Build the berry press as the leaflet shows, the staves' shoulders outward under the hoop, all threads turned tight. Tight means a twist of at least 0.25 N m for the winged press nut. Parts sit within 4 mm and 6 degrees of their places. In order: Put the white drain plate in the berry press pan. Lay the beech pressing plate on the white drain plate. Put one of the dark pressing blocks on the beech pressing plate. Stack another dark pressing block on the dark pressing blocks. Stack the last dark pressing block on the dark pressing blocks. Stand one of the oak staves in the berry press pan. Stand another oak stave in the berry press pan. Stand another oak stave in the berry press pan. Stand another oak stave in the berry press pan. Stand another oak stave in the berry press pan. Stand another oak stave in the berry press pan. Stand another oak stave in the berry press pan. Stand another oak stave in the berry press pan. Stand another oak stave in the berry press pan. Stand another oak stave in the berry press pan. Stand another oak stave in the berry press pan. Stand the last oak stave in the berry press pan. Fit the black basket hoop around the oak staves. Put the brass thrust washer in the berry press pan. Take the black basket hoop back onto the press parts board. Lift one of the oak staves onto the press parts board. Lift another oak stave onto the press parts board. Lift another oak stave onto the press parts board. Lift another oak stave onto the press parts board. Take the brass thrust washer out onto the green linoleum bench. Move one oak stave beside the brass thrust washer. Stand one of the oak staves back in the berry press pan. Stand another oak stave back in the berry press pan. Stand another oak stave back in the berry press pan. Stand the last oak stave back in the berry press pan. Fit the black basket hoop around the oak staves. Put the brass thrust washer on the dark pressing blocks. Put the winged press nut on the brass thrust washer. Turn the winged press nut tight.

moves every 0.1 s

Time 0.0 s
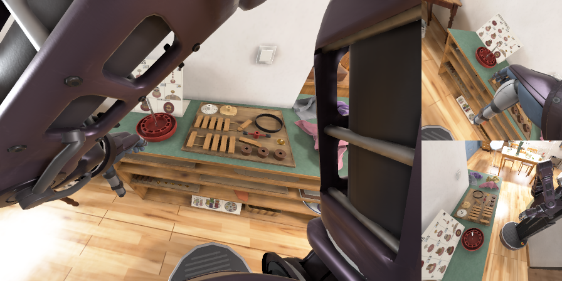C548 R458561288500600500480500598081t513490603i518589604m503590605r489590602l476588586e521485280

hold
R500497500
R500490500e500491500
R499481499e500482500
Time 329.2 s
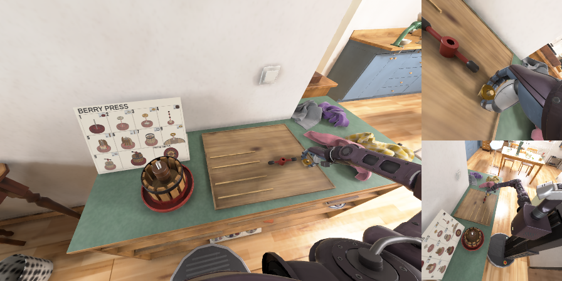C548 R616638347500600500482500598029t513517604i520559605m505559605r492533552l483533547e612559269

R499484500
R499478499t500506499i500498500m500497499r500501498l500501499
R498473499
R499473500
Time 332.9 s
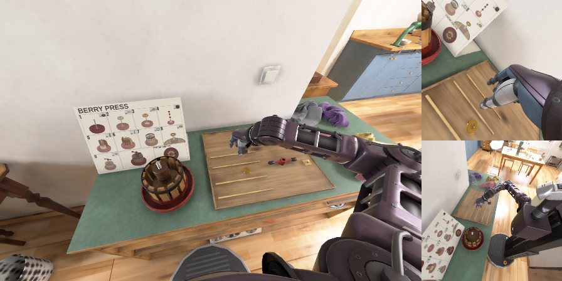C548 R526605338497600501454498589030t512509607i519571608m504531580r492534555l482533550e600564290

Rt501480496i496518496m501504485
Rt500490498i496510497
Ri498507498m500501498
hold
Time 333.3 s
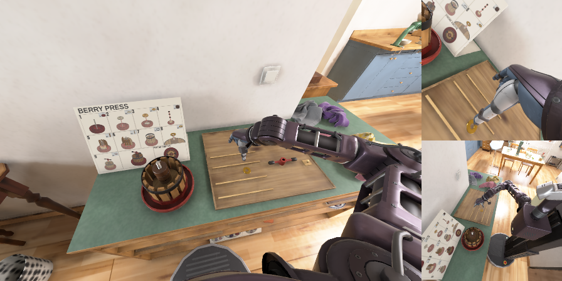C548 R526605338497600501454498589059t513490603i513587604m505535564r492534555l482533550e600564290

hold
R501503499500496500500t500507500i499493500
R504508499500491499500t500513497i499488494
R509515498500483499500t500515490i500487491
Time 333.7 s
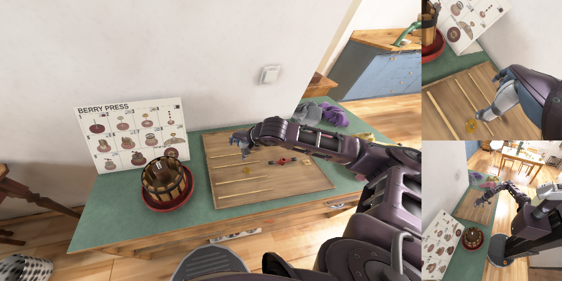C548 R527606338498600500450499587049t513497603i512579604m505536563r492534555l482533550e601564289

R513521497500476499500t500513487i500489487
R517527497500468499500t500505498i500498500m500500499r500500499l501500499
R519531497500463499500t500500498i500498496r500501500l501500500
R521533498500461500500t500501499i500500499r500501500
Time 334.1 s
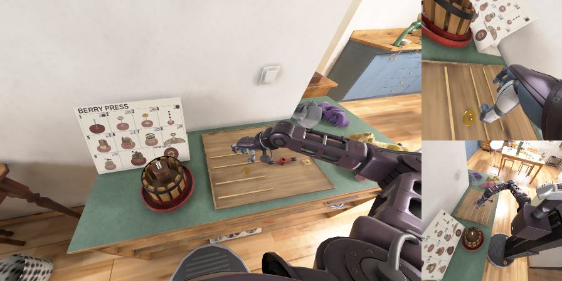C548 R534617337499600499417500556033t513507595i513570595m505536562r492534555l482533550e604564284

R521533498501461500500t500504498i501496497m500500499r500500499l500500499
R518529498501465500500t500502497i500499498m500500501r500499500l500501500
R515524497501470500500t500500501i500499500m501500500l500500499
R510518497501477499500t500498499i500500499m500500501r500500501l500500501
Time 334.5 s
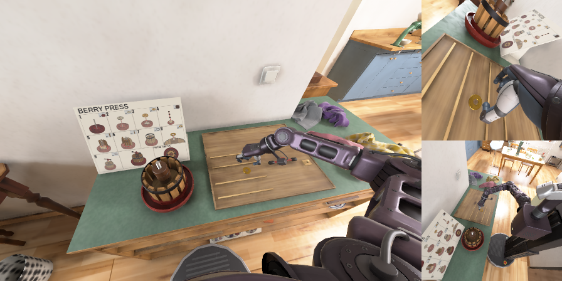C548 R541628336499600500401499515030t513509593i513569593m505536562r492533555l482533549e603567284

R507512498501484499500t500500499
R503506498t500504498i501497499m500500498r500501498l500500499
R501502499500497500500m500500497r500500497l501500498
Rt500500499i500501499m500501500r500500501l501500500
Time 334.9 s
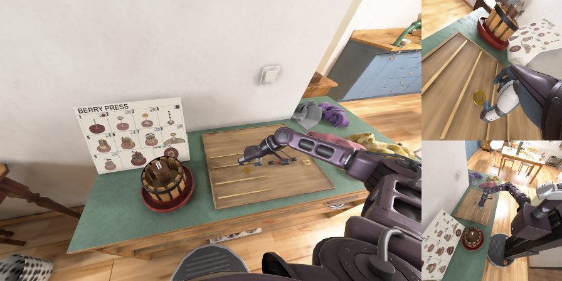C548 R542631335500600500400500505027t513512591i514566592m505536561r492534554l482533549e602569285

Rm500500502r500500502l500500501
hold
hold
hold
R500500499
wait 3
R499506500
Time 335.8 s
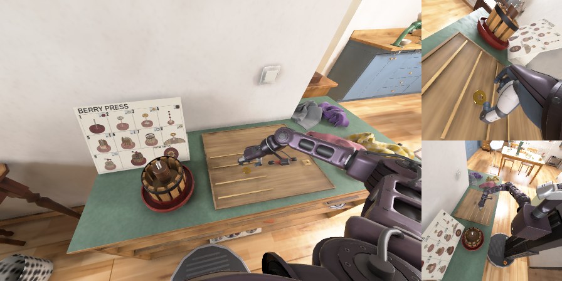C548 R542631335500600500400500504029t513510591i513569591m505536563r492534556l482533550e602569285

R499514500
R499522499500499499500
R499525499
R500520499
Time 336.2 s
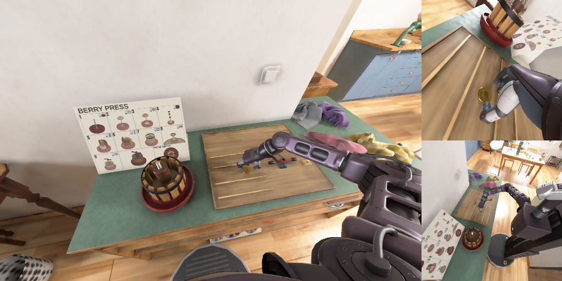C548 R542638336500600500400500504029t513510591i513569591m505536563r492534556l482533550e601572286

R500513499
R499505500
hold
hold
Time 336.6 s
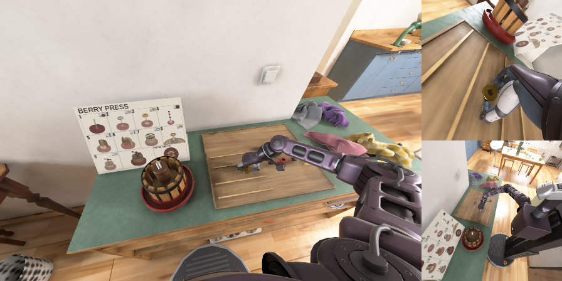C548 R543642336500600500400500504029t513510591i513569591m505536563r492534556l482533550e600574286

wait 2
R500500499
hold
R499501499
hold
R499501499
Rt500506499i500495500
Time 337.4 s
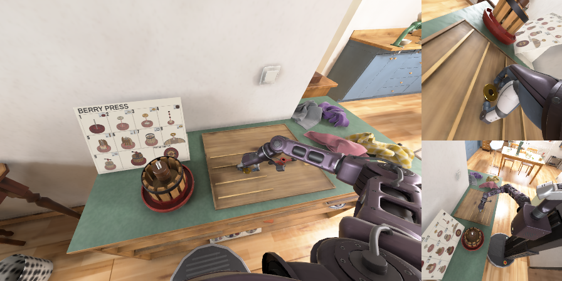C548 R543642336500600500400500504029t513510591i513568591m505536563r492534556l482533550e600574286

hold
R499500500t500505500i500495501
Ri500495500
Ri501495500
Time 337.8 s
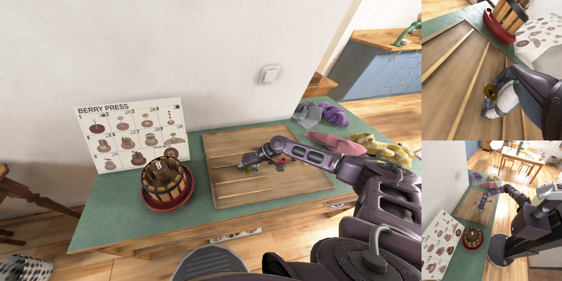C548 R543642336500600500400500504020t513516591i514562592m505536563r492534556l482533550e600574286

Rt501501500i501495500
Rt500496500i501495500
Rt500500499i500498499m500500499
Rt500504499i500497499m500500498r500500497l500500498
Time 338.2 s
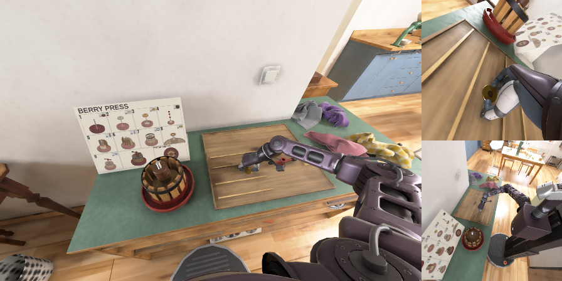C548 R543642336500600500400500504020t513515590i514558591m505536562r492534556l482533550e600574287

Ri500499499m500500497l501500498
R499500499t500506499i500496499m500500497
R499501499t500504499m500500497r500500498l501500498
Ri501495498m500500497r500500498
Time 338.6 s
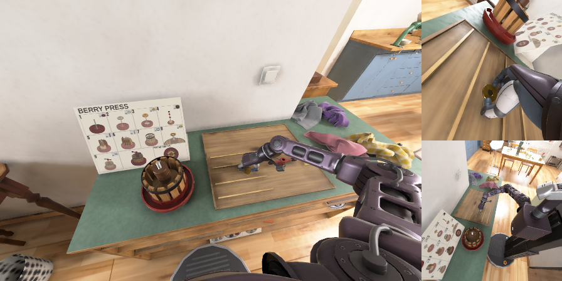C548 R543642336500600500400500504018t514517591i514560592m505536558r492534552l483533547e600574287

Rr500500498l500500498
Rm500500497r500500498l500500498
R499500499
hold
Rm500501499r500501499l500501499
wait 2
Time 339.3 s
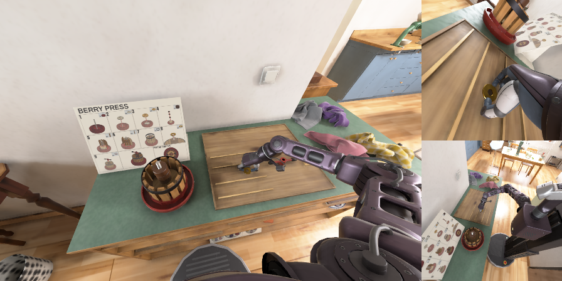C548 R543642336500600500400500504019t514517591i514560591m505537554r492535549l482534544e600574286

R499496500t499503499r500501499l500501499
R499493500
R500489500
R500489499
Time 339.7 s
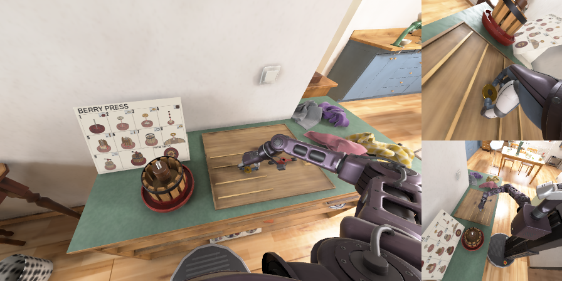C548 R543640336501600500400501504019t514517591i514560591m505537554r492535548l482535544e600573286

R499489499
R498489500
R499489500
R499489500
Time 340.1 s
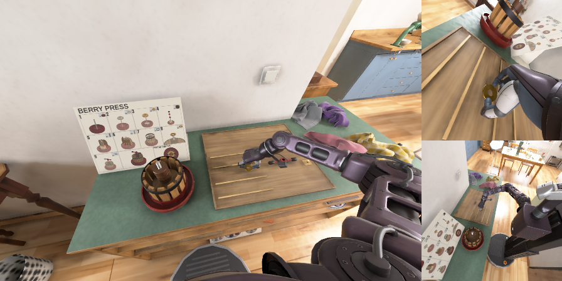C548 R543636336501600500400501504019t514517591i514560591m505537554r492535548l482535544e601571286

R499489499
R499489499
hold
hold
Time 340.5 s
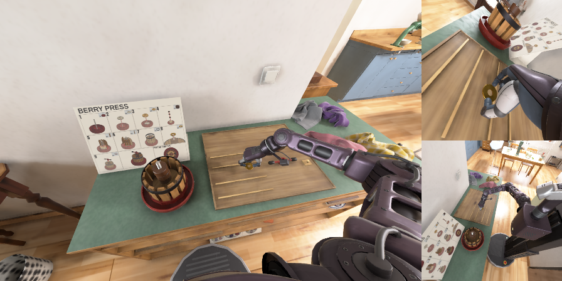C548 R543632336500600500400500504019t514517591i514560591m505537554r492535548l482535544e602570285

hold
R497492499
R494482498500501500500
R488468497
R480459495500502500500
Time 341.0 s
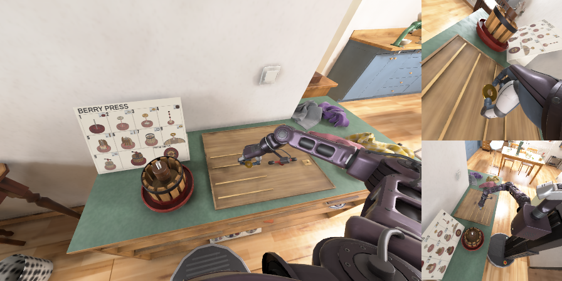C548 R541627335500600500400500505019t514517591i514560591m505537554r492535548l482535544e602568285

R468454493500503500500
R457456491500505500500
R444463488499506500500e485495522
R436472486499506500500e476498530
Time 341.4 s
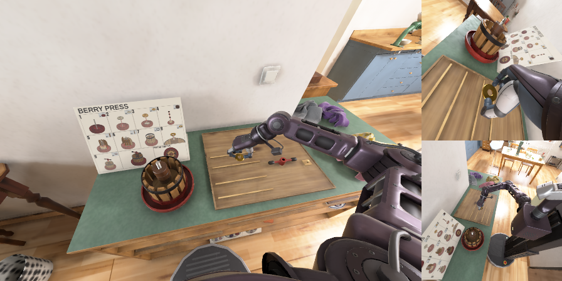C548 R526610332501600500401501510019t514517591i514560591m505537554r492535548l482535544e600565290

R431478484499507500500
R428480484499507501500
R428480483500507501500
R428480484500507501500
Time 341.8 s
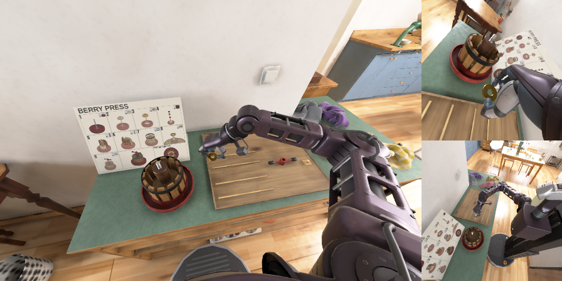C548 R499602326501600499402501519019t514517591i514560591m505537554r492535548l482535544e585566304

R429480484500508500500
R429480484499508500500
R431482483499507501500e436484526
R438485485500506501500e441478519
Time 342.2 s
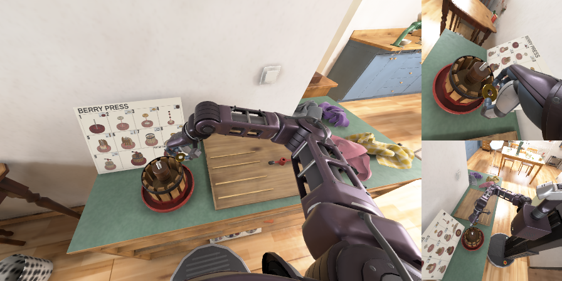C548 R472595319501600498404501529018t514517591i514559591m505537554r492535548l482535544e560564317

R451491488501505501500e452484511
R465497491500504500500t501503499i500497500e465493506
R480501495t501503501i500498502m500499508r500498507l500498507
R492502498t501503501i500497502
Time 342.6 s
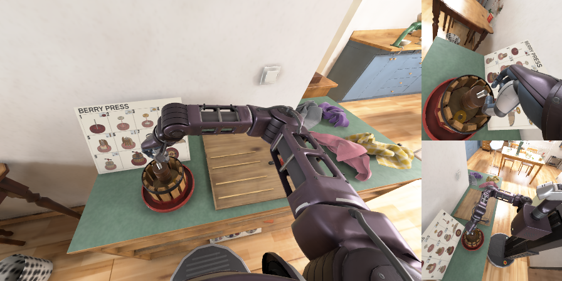C548 R457593316501600498406501534011t514522590i515553590m505537556r492535550l482534545e545559320

Rt501504501i500497501
Rt501504500i501495500
R499499499t500504500i500495500
Rt500503500i501495500
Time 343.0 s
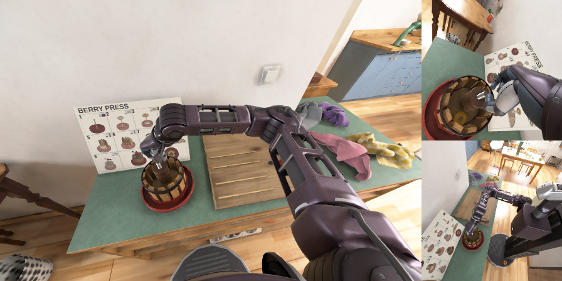C548 R457593316500600498406501534005t515526591i515550592m505536562r492533555l482533550e545559320

Rt500503500i501495500
Ri501495500
Rt500504500
hold
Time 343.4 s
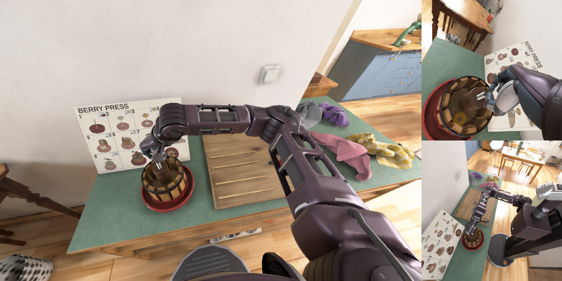C548 R457593316500600498406501534000t515529591i516544592m505536562r492533555l482533550e545559320

Rt500498504i499506506m500500505
Rt500485512i498522514m499505522
Rt499469513i500535513m498526538
Rt499468508i502535505m498544535
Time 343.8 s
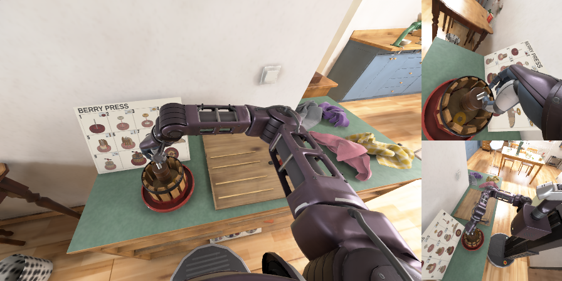C548 R457593316500600498406501534025t514516602i515565606m504542586r492533555l482533550e545559320

Rt500475501i504522499m501543519
Rt499486498i504509498m502528505
Rt499493499i503505499m502515500
hold
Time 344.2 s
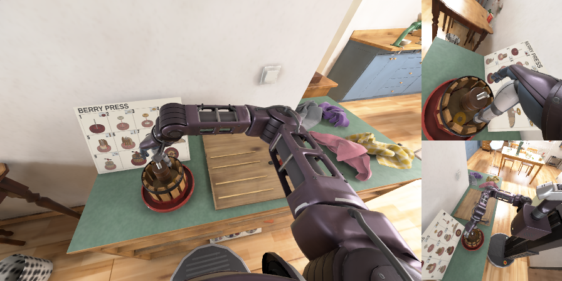C548 R457593316500600498406501534081t513491603i519587605m505587605r492533555l482533550e545559320

Rt499501501i501501500m500499500
R503499498501498502500t500516501i500486501m500488500
R509497498503496505500t500511501i500488501
R519494498507491512500t500510501i500489500m500488500
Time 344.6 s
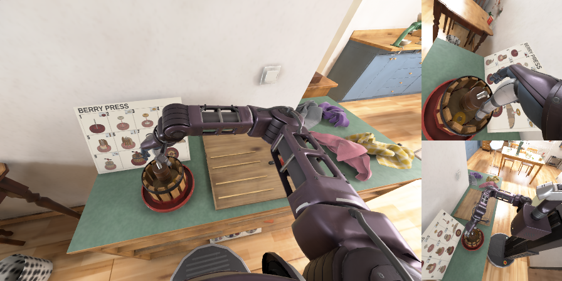C548 R458592316498600499405498531067t512499604i520577606m505579605r492533555l482533550e548560320

R530492497510486519500t500505500i500491499m500488500
R537498497510482524500i500489500m500488500
R539509497509481526500t500502498i500489500m500488500
R533524498507483524500t500508499i500488500m500488500
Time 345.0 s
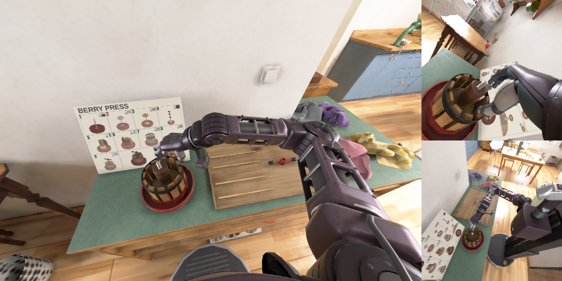C548 R470592316468595508406468509048t513505605i520566605m505565605r492533555l482533550e571568312

R525537499505487519500t500511500i500488500m500488500
R516540500503491513500t500512500i500494500m500494500
R509533500502495507500t500511500i500494500m500495500
R504521500501497503500t500511500
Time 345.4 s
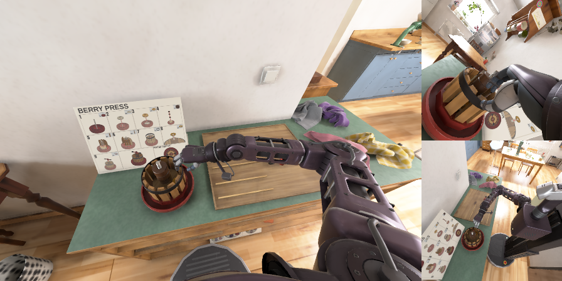C548 R477605316449586507414450494024t513518605i520555606m505554606r492533555l482533550e584575302

R501510499500499501500t500502499i500497499m500497499l501500499
Rt500506498i499495498m500496498r500500498l501500498
R499500499t500501500i500499500m500499500r499500500l501500500
Rt500506500i500498500m500498500r500500499l500500499
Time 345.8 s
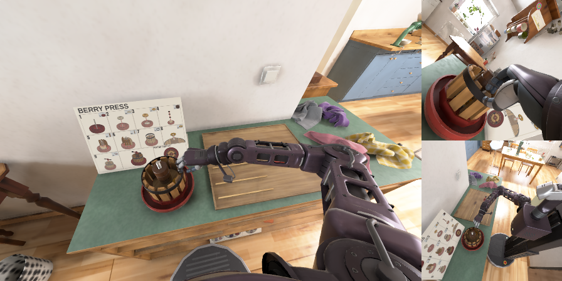C548 R477607316448585506414449494014t513524603i519550604m505550604r492533554l483533549e584576301

Rt500505499m500498499r500500498l500500498
R499501499t500500501i500502500m500501500r500500501l500500501
R499504499500499500500t500499501m500503501
R499506499l500500501
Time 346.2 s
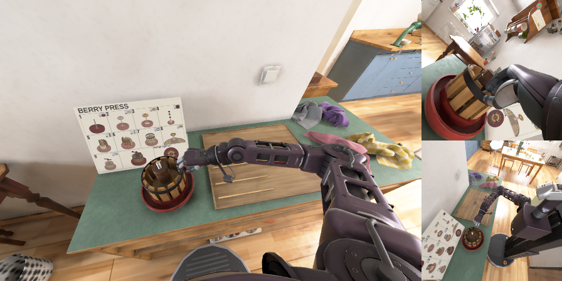C548 R477608316448585506414449493012t513526604i520551605m505551605r492533555l482533550e584577301

R499506499
R498505499
R497505499
R496504499
